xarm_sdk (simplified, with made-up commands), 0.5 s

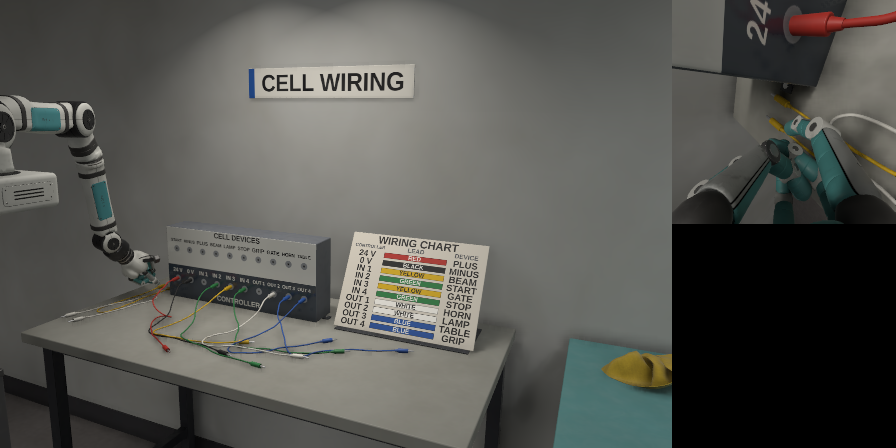R 702 136 49, 70 -7 -71, -51 64 -57, 21, tips 0 29 98, 14 -4 146, -7 -11 122, -8 11 147, -26 -8 109. Base. Camera -724 -1243 643, 89 42 -20, 43 -90 1
arm.set_servo_cartesian([701.7, 135.6, 48.6, -140.9, 24.6, -122.6])
arm.set_gripper_position(111)
arm.move_thumb(0.0, 28.6, 97.6)
arm.move_index(13.5, -4.0, 146.4)
arm.move_middle(-6.9, -10.6, 122.1)
arm.move_ring(-8.5, 10.9, 146.6)
arm.move_little(-25.6, -8.3, 108.5)
base.move(0.0, 0.0, 0.0)

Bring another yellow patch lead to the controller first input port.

arm.set_servo_cartesian([722.8, 113.7, 16.5, -141.1, 24.4, -134.8])
arm.set_gripper_position(121)
arm.move_thumb(0.0, 27.6, 99.9)
arm.move_index(13.4, -4.0, 146.6)
arm.move_middle(-9.3, -13.1, 118.3)
arm.move_ring(-8.6, 11.2, 146.8)
arm.move_little(-25.7, -8.3, 108.5)
